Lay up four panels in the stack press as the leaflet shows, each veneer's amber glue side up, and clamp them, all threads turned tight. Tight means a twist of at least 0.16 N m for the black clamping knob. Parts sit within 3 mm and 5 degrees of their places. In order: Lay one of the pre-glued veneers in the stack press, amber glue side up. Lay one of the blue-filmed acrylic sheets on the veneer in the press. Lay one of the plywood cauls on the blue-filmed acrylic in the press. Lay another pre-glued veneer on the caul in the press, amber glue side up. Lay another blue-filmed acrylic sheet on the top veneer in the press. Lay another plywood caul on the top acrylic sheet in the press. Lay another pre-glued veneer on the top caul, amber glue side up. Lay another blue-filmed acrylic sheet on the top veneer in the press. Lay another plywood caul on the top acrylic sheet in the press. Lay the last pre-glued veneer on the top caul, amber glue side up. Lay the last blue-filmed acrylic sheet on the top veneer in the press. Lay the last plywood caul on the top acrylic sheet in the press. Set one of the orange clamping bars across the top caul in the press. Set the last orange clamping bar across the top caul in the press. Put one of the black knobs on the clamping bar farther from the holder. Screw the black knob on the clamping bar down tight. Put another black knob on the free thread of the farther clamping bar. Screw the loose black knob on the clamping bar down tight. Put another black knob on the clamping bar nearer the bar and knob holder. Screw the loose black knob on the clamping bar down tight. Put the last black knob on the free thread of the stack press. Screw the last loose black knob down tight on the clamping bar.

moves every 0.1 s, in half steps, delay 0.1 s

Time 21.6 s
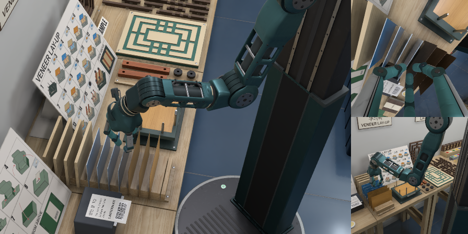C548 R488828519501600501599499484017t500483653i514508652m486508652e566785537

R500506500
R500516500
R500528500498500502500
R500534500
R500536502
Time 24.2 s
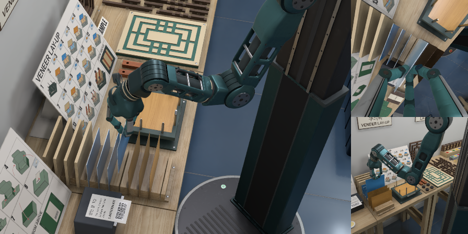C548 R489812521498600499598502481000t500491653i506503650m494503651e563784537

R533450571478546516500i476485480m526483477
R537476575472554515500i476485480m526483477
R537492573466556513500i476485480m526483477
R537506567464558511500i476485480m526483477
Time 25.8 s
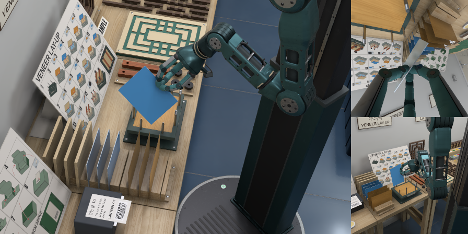C548 R514811563428561467490444418000t500491653i506503650m494503651e606785532

R526526518460556511500t499529480i477484481m524481478
R524526518460556511500t499529480i477484481m524481478
R524528516460554513500t499529480i477484481m524481478
R520530516460554513500t499529480i478484481m524481478
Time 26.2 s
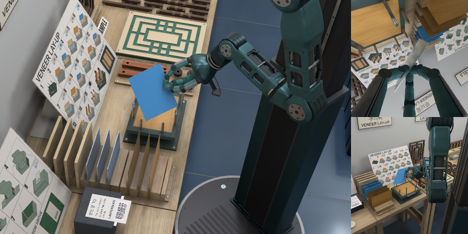C548 R519816568414548484466422448000t500491653i506503651m494503651e611782522

R516532516460552513500t499529480i478484481m524481478
R512530514462548513500t499529480i478484481m524481478
R510526514466542513500t499529480i478484482m524481478
R506520510476530510500t499529480i478485482m524481478
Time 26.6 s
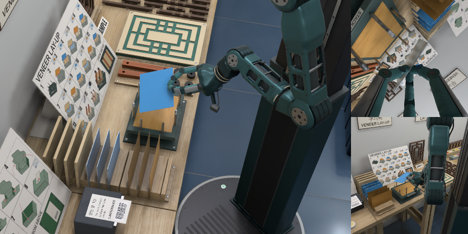C548 R522822572408538506462408487000t500491653i506503650m494503651e612779516

R504514506484518506500t499529480i478485482m524480478
Rt499529480i478485482m523480478
R500502502498502500500t500527483i474485478m528484476
hold
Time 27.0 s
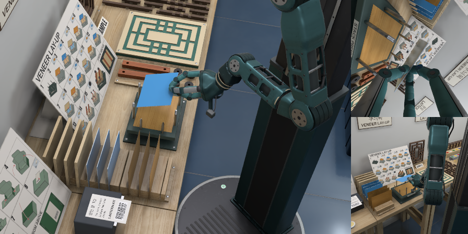C548 R523825573407535516466406505000t500491653i506503651m494503651e611779514

hold
hold
R500504500
R500512500
R498526500500500498500
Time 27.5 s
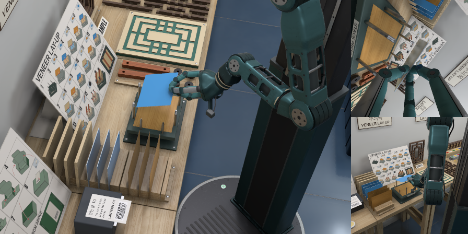C548 R523825574408535516466406505000t500491653i506503650m494503651e611779515

R498536500500500496500
R498546500500500494500
R498552500498500494500
R498550500
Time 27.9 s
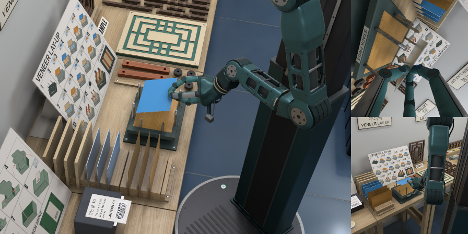C548 R523833574408537516463407505000t500491653i506503650m494503651e611780517

R500544500500498496500
R500534500
R500522500500500498500
R500512500
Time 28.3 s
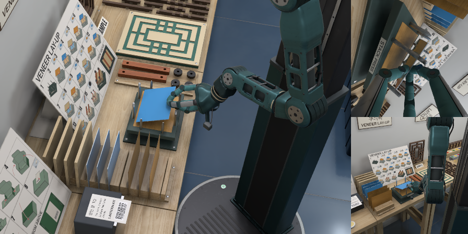C548 R522842574409539515461408505000t500491653i506503650m494503651e609781520

R500506500t500521487i480488484m522487483
Rt500508496i493496495m508495495
R500502500t500499500i501500500m499500500
Rt500499500
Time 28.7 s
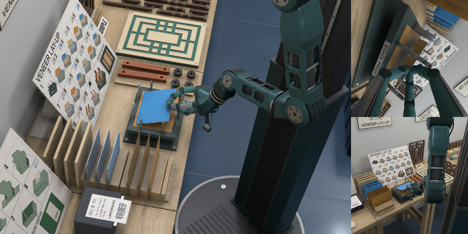C548 R522844574409540515461408506000t500490653i506504651m494503652e609781520

Rt500499500i501501500m499501500
Rt500499499i502501499m498501499
Rt500496499i504502500m496502500
Rt500496499i506503501m495503500
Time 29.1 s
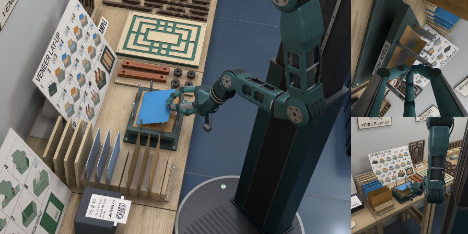C548 R522844574409540515461408506005t500487653i508505650m492505651e609781520

hold
Rt500500499
Rt500501500i502501502m499501501
Ri502501501
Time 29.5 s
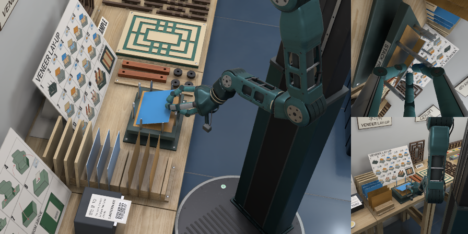C548 R522844574409540515461408506014t500484652i513508652m487507652e609781520

Rt500501500
R502502498
R504504498
R508506498
R518512494
R530516493
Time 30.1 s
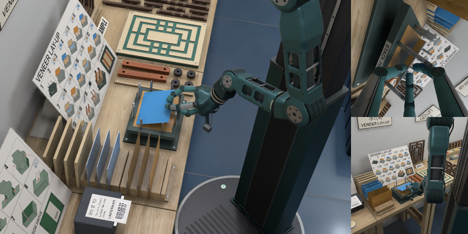C548 R523844574409540515461408505015t500484653i515509653m487507653e609781520

R542512489498500496500
R550502485496500494500m496502501
R536460495498500494500i501501501
R526436494498498490500i499499500
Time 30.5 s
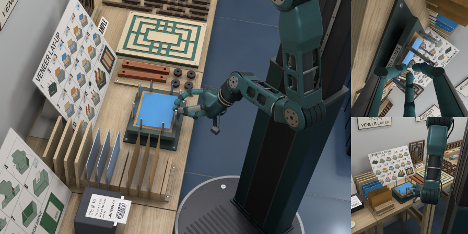C548 R530845572410542515458409506015t500485653i514508652m487507652e607780513

R512424494502492486500
R498424494506482484500t500497500i501501500m498501500
R480442494514464486500t500496500i503502500m496502500
R464462493524448488500
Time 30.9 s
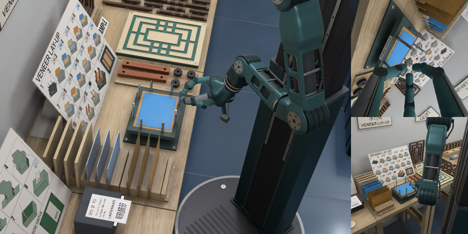C548 R534831571414551510449414502016t500484653i514508652m486508652e609777510

R448482491532436493500t500498500
R436494489536428495500
R428498485538424497500
R426496481540424497500
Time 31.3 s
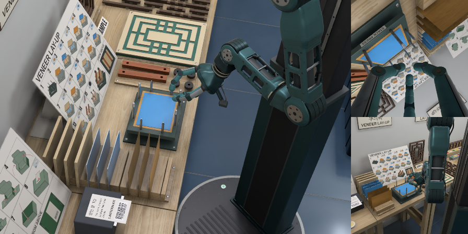C548 R524826568419557484452421461023t500480653i517510653m483510652e609782523

R424494479540424497500
R422492475540426499500
R421492471542426499500
R421492467544426499500
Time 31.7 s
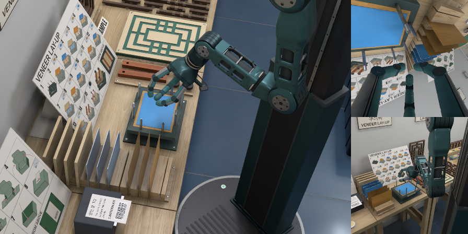C548 R508825562436566461485439422023t500480653i517510653m483510653e599787538

R419490460544428499500
R419490456544430499500
R417490450546430499500
R419490446548430499500
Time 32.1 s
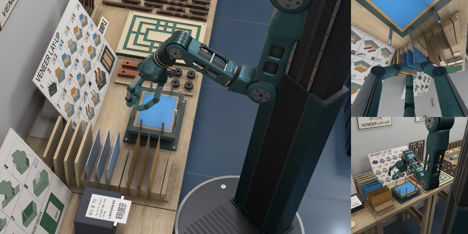C548 R492824554459580457531467411023t500480653i517510653m483510653e583788546

R419494440548430501500
R421498437548430501500
R423506431550432501500
R427512429550434501500
